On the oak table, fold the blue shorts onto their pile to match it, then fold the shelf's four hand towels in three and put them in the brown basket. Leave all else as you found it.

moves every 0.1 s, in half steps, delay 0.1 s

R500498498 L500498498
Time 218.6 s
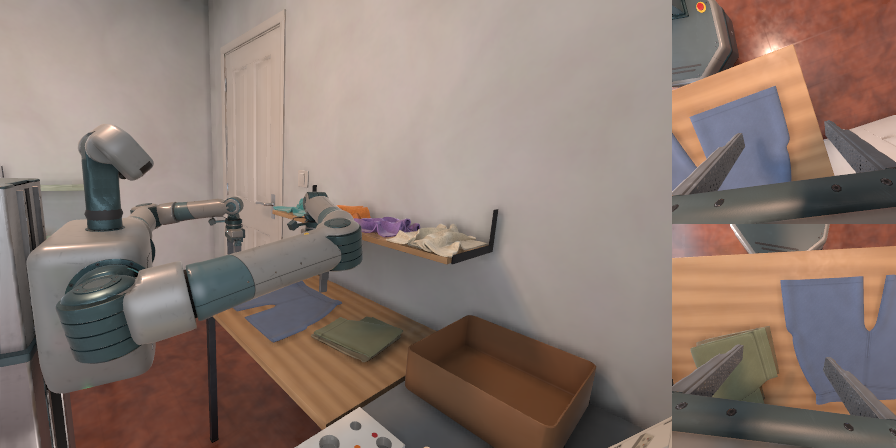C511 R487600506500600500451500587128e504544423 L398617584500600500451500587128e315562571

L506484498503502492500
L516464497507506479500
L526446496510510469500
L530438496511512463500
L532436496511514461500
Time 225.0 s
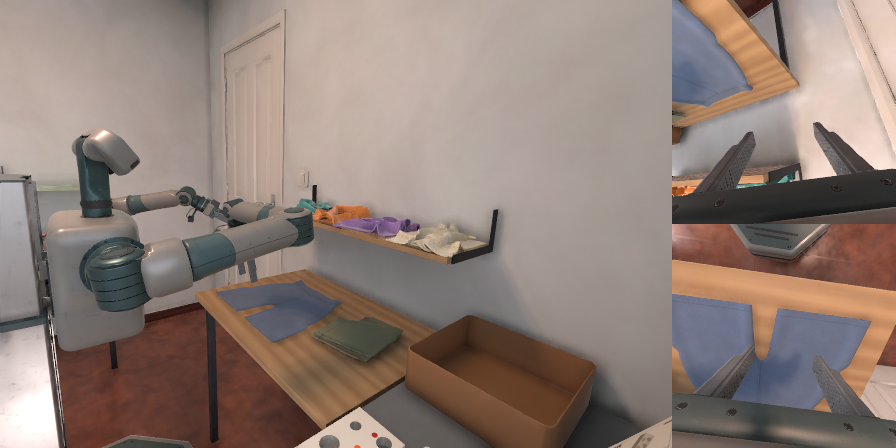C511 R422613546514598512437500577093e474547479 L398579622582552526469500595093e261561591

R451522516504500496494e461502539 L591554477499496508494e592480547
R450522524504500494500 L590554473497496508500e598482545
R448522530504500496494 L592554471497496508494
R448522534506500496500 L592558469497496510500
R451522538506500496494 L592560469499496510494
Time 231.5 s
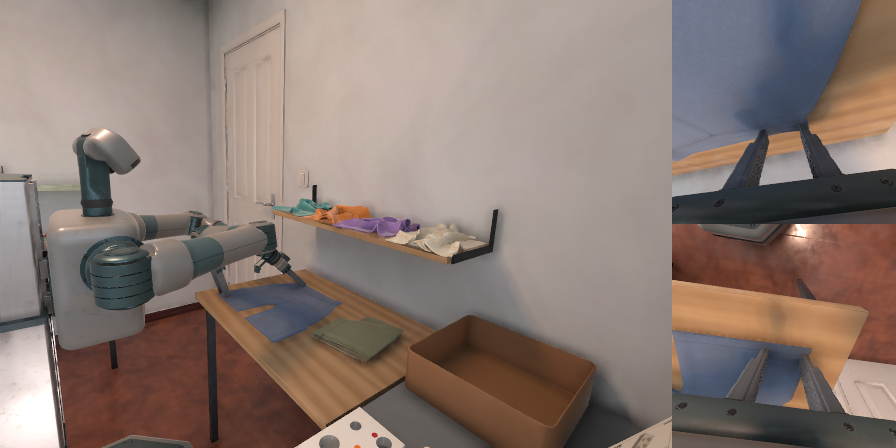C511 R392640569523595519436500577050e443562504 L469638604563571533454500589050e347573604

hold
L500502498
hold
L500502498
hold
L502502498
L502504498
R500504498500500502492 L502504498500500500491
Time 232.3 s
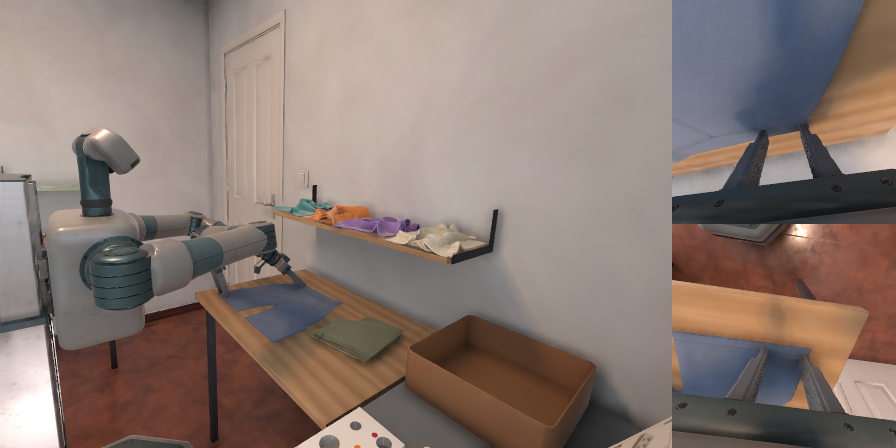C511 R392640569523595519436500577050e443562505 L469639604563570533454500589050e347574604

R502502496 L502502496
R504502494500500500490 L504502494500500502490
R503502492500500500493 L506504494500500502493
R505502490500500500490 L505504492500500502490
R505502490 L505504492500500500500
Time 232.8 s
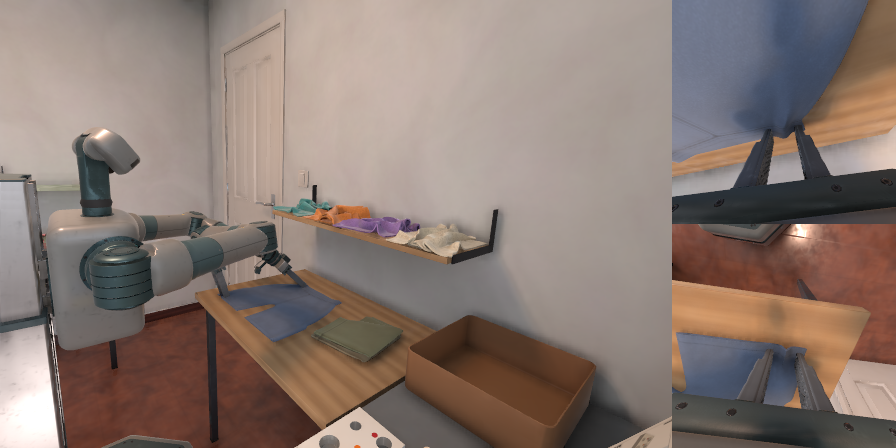C511 R393640569523595519436500577028e443562504 L470639603563571533454500589029e348574603

R505502492500500500492 L505502492500500500492
R507502491 L505502492
R507502491500500500493 L505504492500500500493
R507502489 L505504492
R505504490500500500495 L505504492500500500494
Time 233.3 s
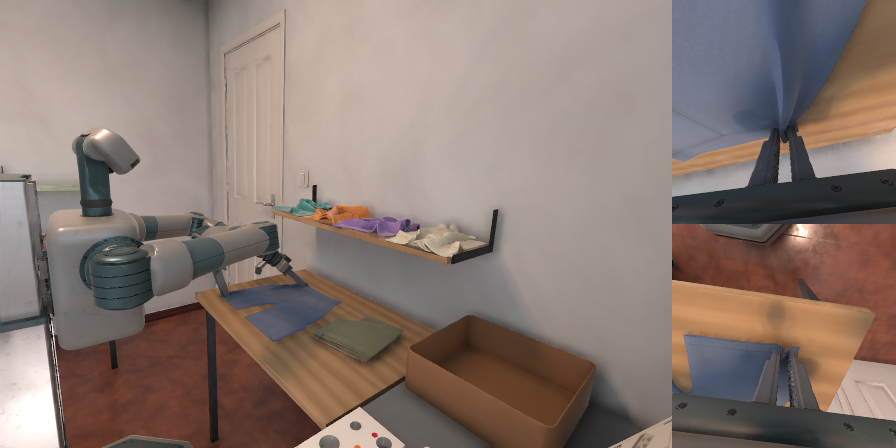C511 R394640567523595519436500577013e445562503 L471639602563570533454500589014e349574603

R505502490 L507504489
R505502490498500500495 L507504491
R507502489 L507504489
R505504490 L505504492
hold
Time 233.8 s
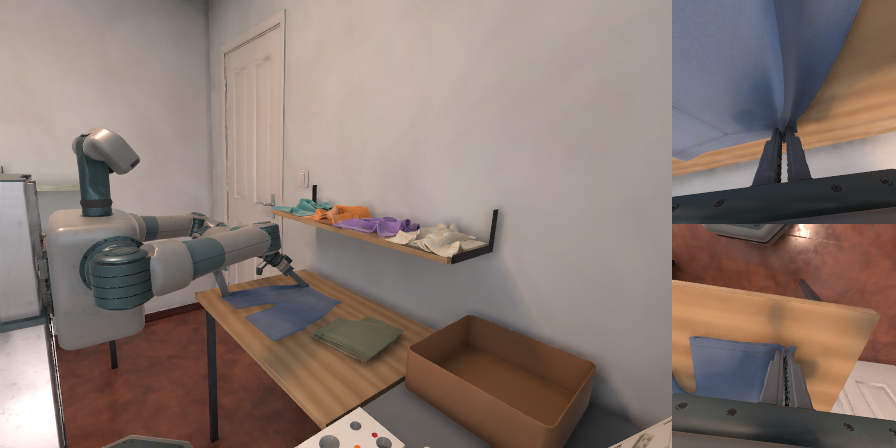C511 R395640566523595519436500577004e446562503 L472639601563570533454500589008e350574603

hold
R502502496
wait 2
R505474492502502504500 L504492494502500504500
R511448485506502506500 L505480492504498506500
R515426481509502507500 L507470489509496507500
R516420475509502509500 L509462487511496507500
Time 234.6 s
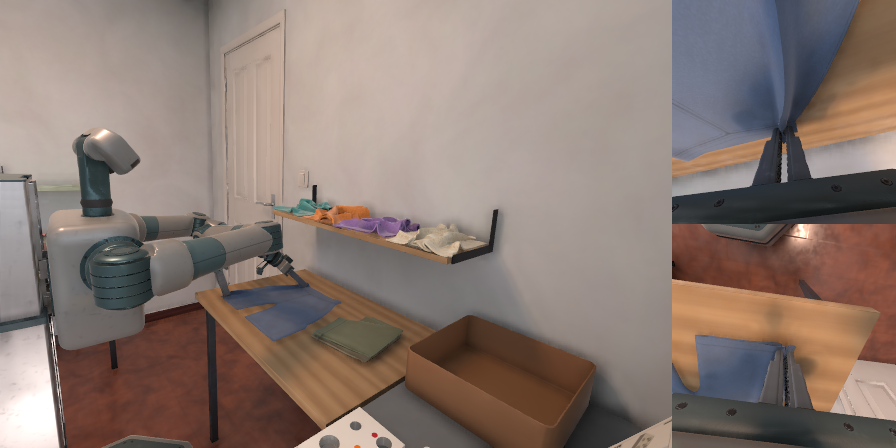C511 R396637565522596520436498577004e449560501 L473638600562571534453498588008e352574602

R520420472509502507500 L509462485510496505500
R524422468507500508500 L509466485510496505500
R527426464509500507500 L513468483510496505500
R531430460509500507500 L515470481510496505500
R535436455509500507500e558470448 L516472479511496507500
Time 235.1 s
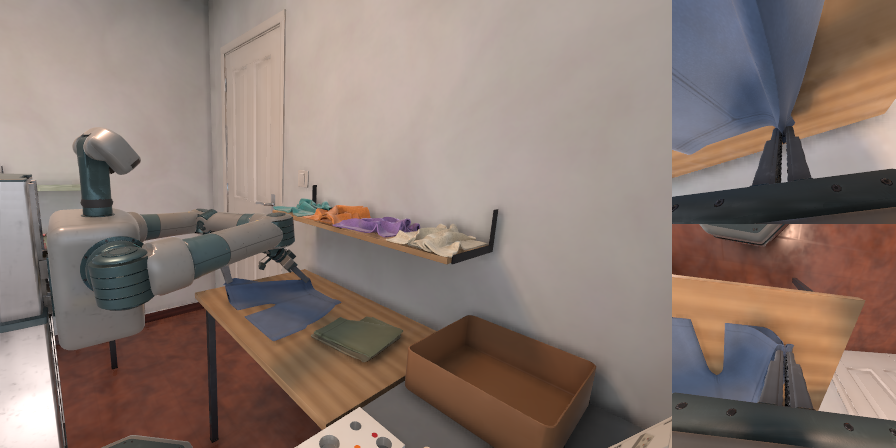C511 R401621559516595526437489577004e459553494 L475631597558571541451490587008e358569600

R537442453509500507500e558470444 L518474477511496507500
R540446449509500507500 L520476476510496505500
R544450445509500507500 L520478472510496505500e550482476
R546458440507500508500 L522480472510496505500
R548466438507500508500 L524482470510496505500
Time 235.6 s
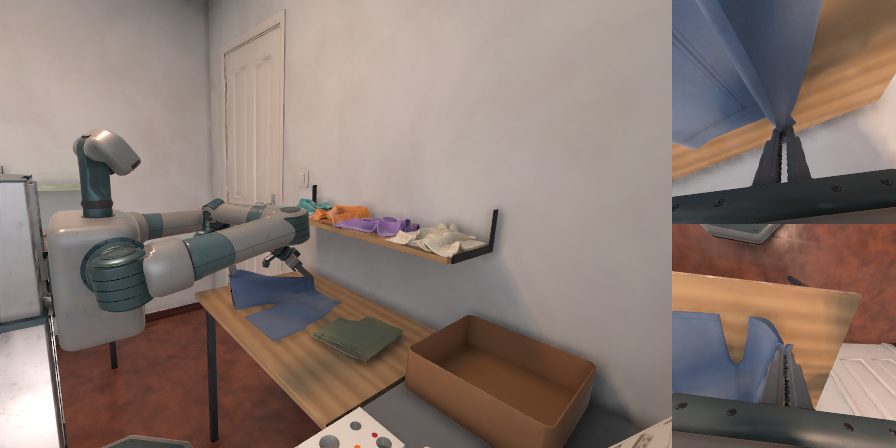C511 R409609550511594533438481576004e472547481 L479626593553570548449481584008e367566597

R550474438507500508500 L522488470510496505500
R549478436509502507500 L522490470510496505500
R551482436509502507500 L524492468510496505500
R551488434509500507500 L524492468511496507500
R551494434509500507500 L524496470509496507500
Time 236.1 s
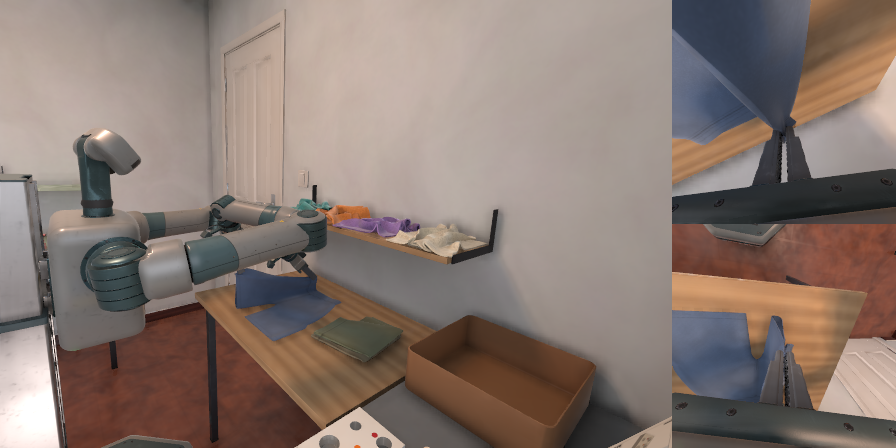C511 R419603537506592539439473575004e485547465 L484624587549568554448473581008e377563591

R551502434507500508500 L524498470509496507500e551492462
R549510434507500508500 L524502470510496505500
R549514436507500508500 L524504470510496505500
R550520438509500507500 L522506472510496505500
R548526438509500507500e536546385 L520508472508496505500
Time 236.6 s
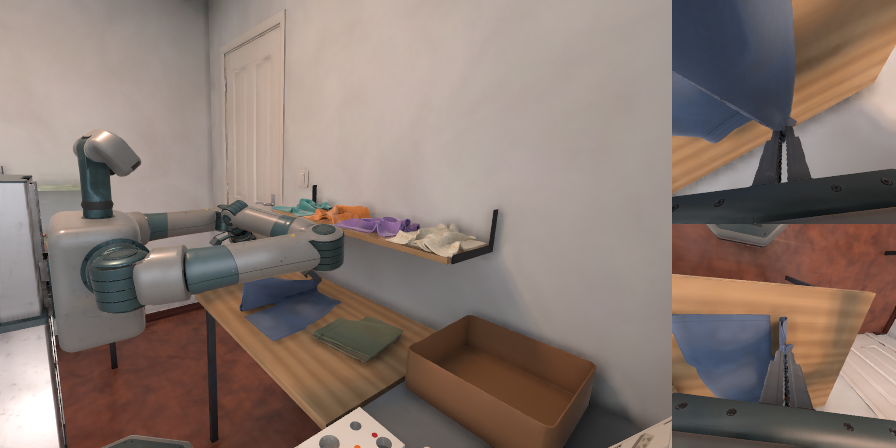C511 R430604523501590544441465573004e496553443 L489624581544567560447465577008e388562583

R546534440509500507500e530550384 L518512475508496505500
R542540443509500507500e523550382 L518516475511496507500
R538546447509500507500e515560383 L516518477511496507500
R537552451509500507500e511562383 L516520477511498507500
R535556455509500507500 L515520481508498505500
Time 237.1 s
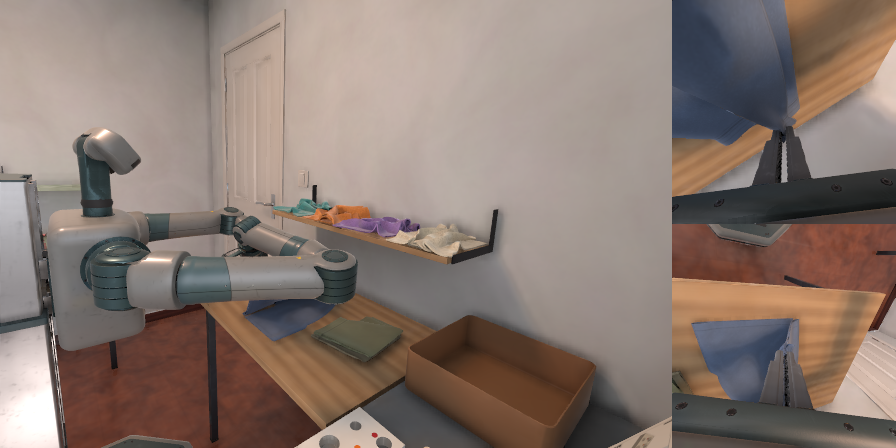C511 R440611511497587550443457570004e502563419 L493627575539565566447457573008e397564574

R531560460509500507500 L513522481510496505500
R527566462509500509500 L511522485511496507500
R524568466511500509500 L511516485511496507500
R520572470513500511500 L509506489513496509500
R514568475513500511500 L507500489513494509500
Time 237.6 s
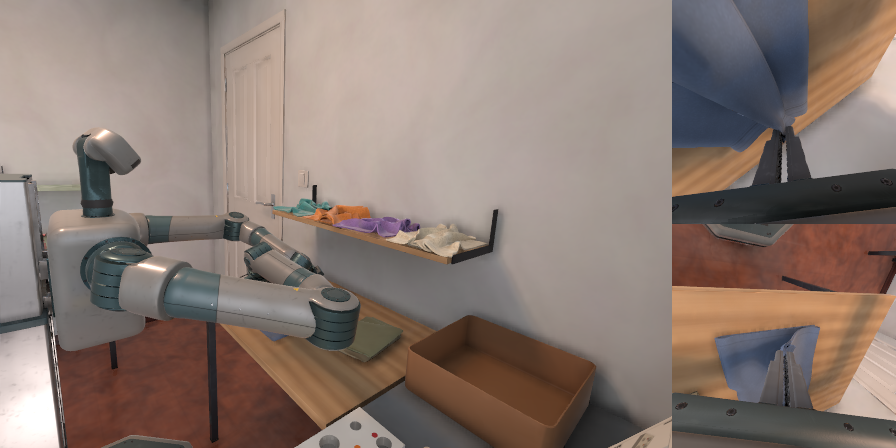C511 R447625503491583556446449567004e501576396 L496632571534561571447449568008e404567566

R509550483 L504498494511496507500
L500498496
hold
hold
L498498500500500500500
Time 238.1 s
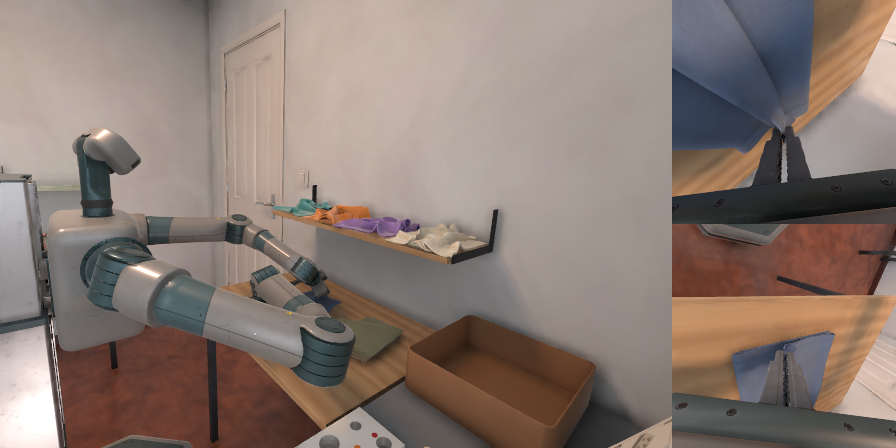C511 R450634499488579560448443564004e498584384 L498632570529558576448443564008e408568560

hold
R498498498498500498513 L500498500496500498509
R498496498493500492500 L500498500491500493500
R500496498489500489516 L500496498487498489517
R500496498485500487500 L500496498485500485500
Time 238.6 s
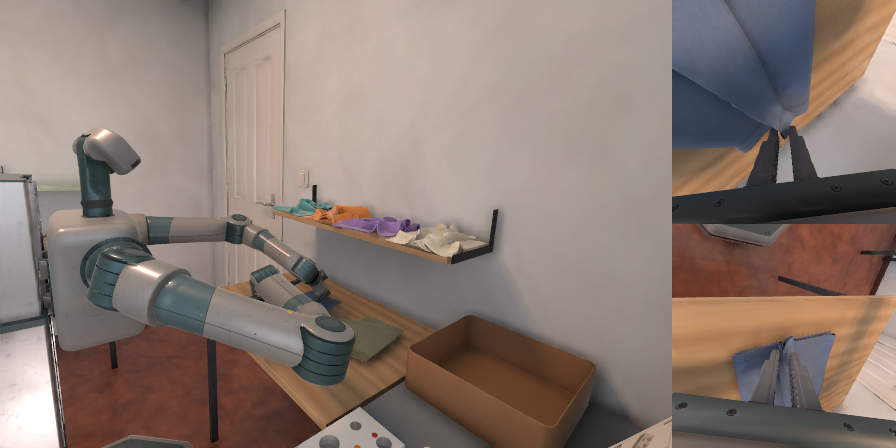C511 R450634499489580559448444564017e498583385 L498632570529559575448444565017e407568561

R502496496483500485517 L500496496483500485517
R502496496483500485500 L500496496483500485500
R504496496483500485509e512476551 L502496494483500485508
R504498494483500485500 L504494494485500485500
R507498489481500485500 L505492490485500487500e491500513
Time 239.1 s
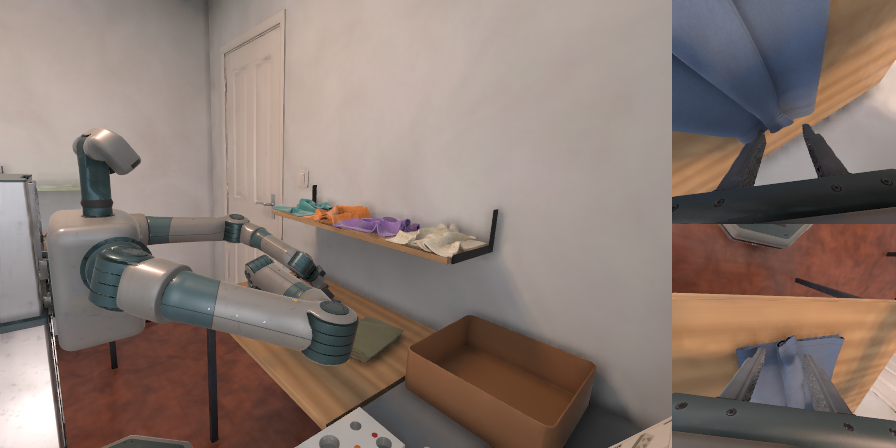C511 R450634498497587550443457570059e501580396 L498632569535565568442458570059e403569566

R513498483481500487500 L507492483485500487500
R518498477481498487504 L512492475485500487504
R524498468481498487500 L516494467485500487500
R528498466481498489500 L519492462487500489500
R529496462481500489500 L521490458487502489500
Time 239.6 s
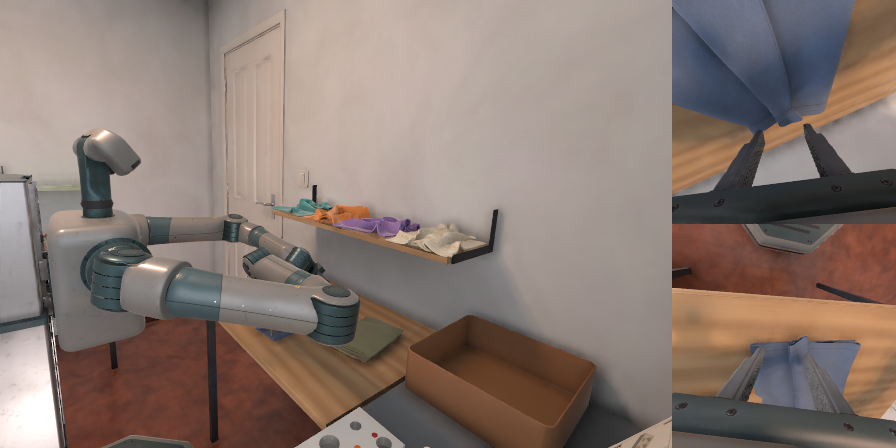C511 R454634495505592538439473574063e502575402 L501631565542568560439472574063e402569569

R533494457481500491500 L522486450487506491500
R535488451481500493500 L524480438489510491500e513496485
R539482451482500495500 L519474434489512493500
R537478455484500497500e498470470 L512468439491512493500
R532474466486506497500e501470480 L500466452489512493500
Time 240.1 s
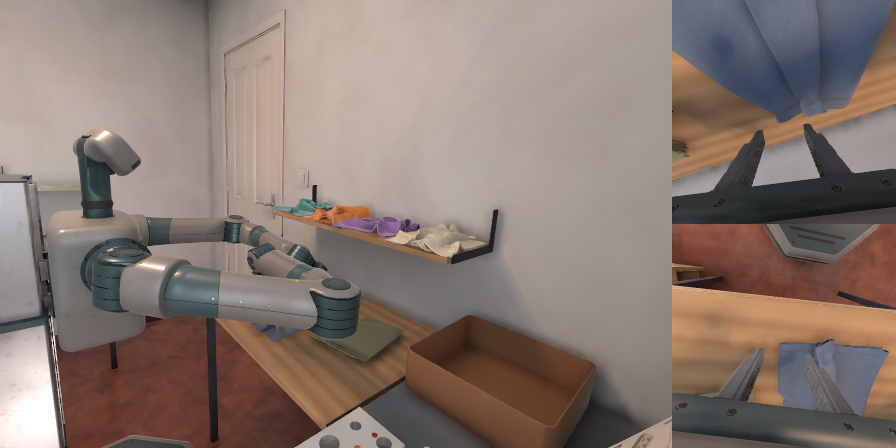C511 R461632485510596525437486577063e502570399 L506628554548570552441482579063e403569566

R526472474488512499500e499470492 L489468465490510495500
R521470482490518499500 L482470475488508497500
R517466487492520499500 L476468480488506497500
R515462489492520497500 L474466478488506497500
R513460491492520499500 L470466478488506497500
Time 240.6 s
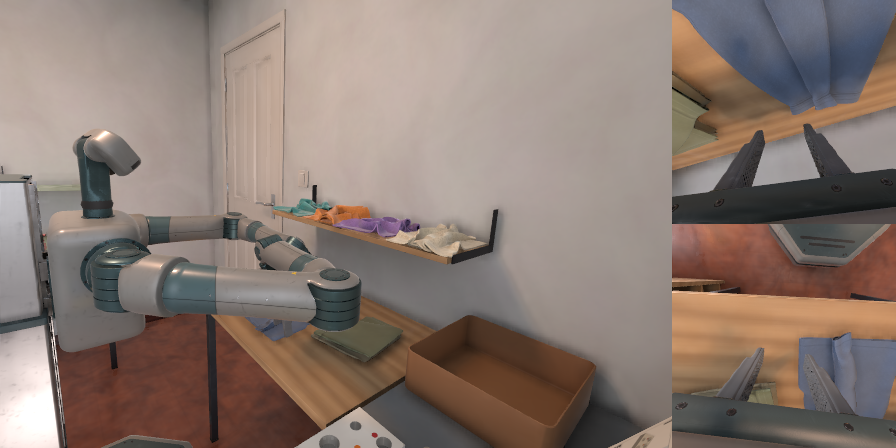C511 R467627480512598516444493583063e502563396 L504622546554572543446491583063e401566569

R514456493492520499500 L468466476488508497500
R512452495492522499500 L466464476488508497500
R508458497494518498500 L470470480490506499500
L479480487
hold
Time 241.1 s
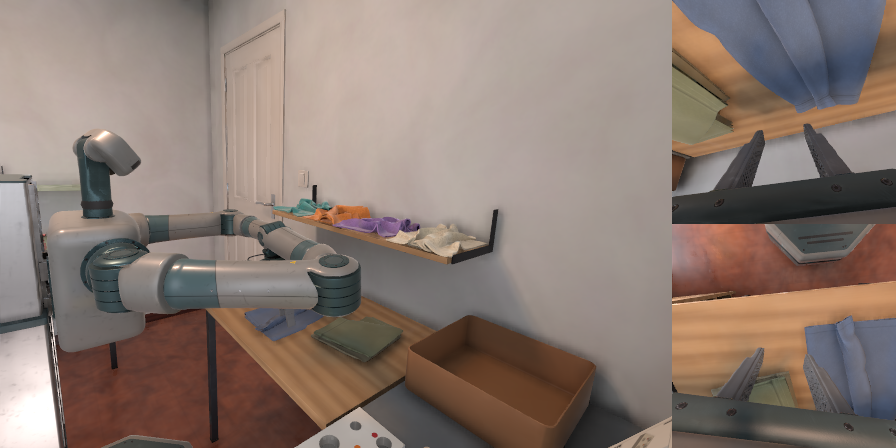C511 R470618478515598509457498590063e502557399 L498615541558574534450499587063e396564575

hold
hold
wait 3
R496498502
L496500502
hold
